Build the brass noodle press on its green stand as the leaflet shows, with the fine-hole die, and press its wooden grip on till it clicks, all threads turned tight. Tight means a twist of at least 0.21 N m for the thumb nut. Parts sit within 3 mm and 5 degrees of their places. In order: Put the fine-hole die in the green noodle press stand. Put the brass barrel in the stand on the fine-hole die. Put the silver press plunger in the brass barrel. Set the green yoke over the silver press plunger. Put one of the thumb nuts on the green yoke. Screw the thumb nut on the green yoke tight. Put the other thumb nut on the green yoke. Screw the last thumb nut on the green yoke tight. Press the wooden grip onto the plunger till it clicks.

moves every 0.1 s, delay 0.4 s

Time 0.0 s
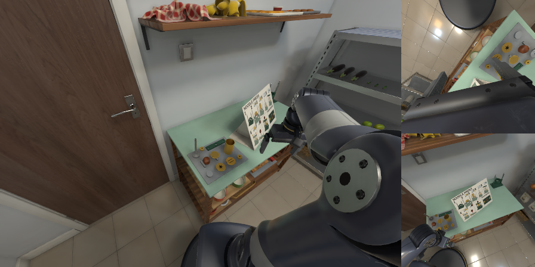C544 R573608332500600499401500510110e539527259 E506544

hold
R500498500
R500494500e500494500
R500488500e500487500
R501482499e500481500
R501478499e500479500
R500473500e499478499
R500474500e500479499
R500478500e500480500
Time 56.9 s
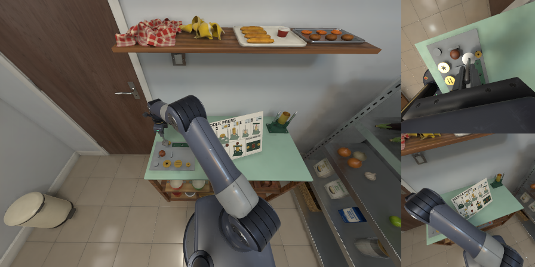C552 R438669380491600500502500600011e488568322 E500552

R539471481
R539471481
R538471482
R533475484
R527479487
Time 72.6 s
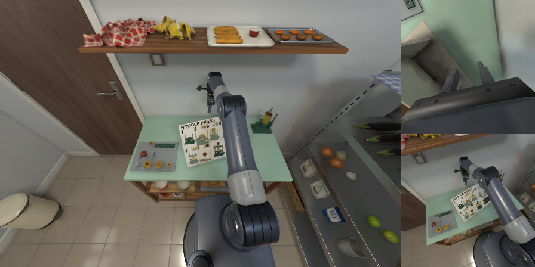C552 R512660428492600500502500600046e526585345 E500552

R464500480500500499500
R454507476500500498500
R453509475
R454509474500500499500
R454509474500500499500
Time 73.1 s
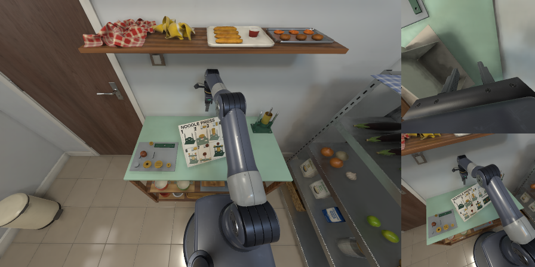C552 R506655425492600500502500600046e524580344 E500552

R455509475500500499500
R455509476500500499500
R454509475500500499500
R454509475500500499500
R454509475500500499500
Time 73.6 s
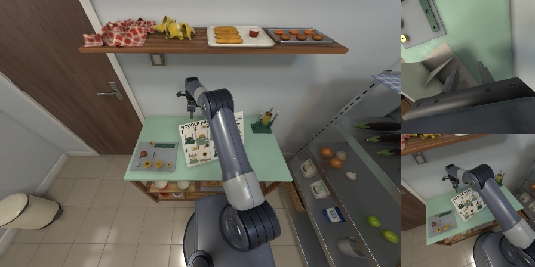C552 R481660412495600500502500600046e510573337 E500552

R456509475500500499500
R455510475500500499500
R456512476500499499500
R460520478500499499500
R466531481500500499500
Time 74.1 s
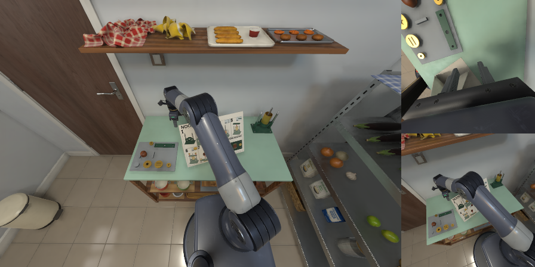C552 R455666400498600500502500600046e496574332 E500552

R476542486
R487546492
R495543496
R499537498
R501527500
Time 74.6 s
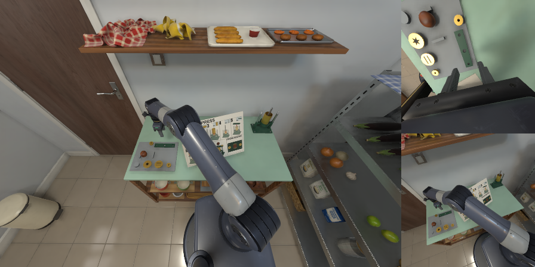C552 R433678389500600500501500600046e483583328 E500552

R501517500
R501509499
R501506499500500500500
hold
R501500499
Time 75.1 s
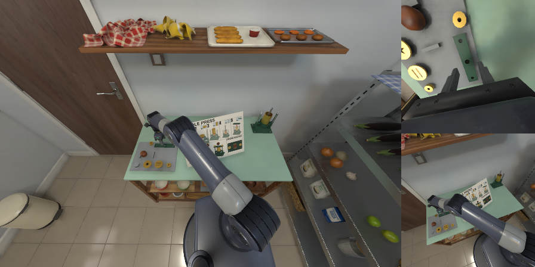C552 R431698387500600500502500600046e478598329 E500552

R501499499
hold
R501501499
R501509498
R501517497
R501519497
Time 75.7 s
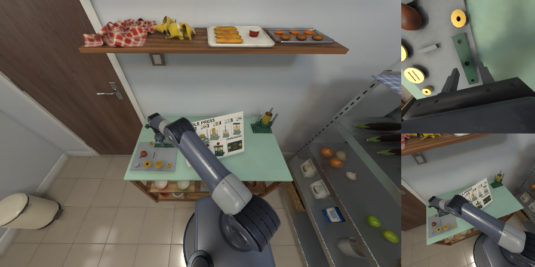C552 R431701387500600500502500600046e478600330 E500552

R501515498
R501509498
R501505499
R501502499
hold
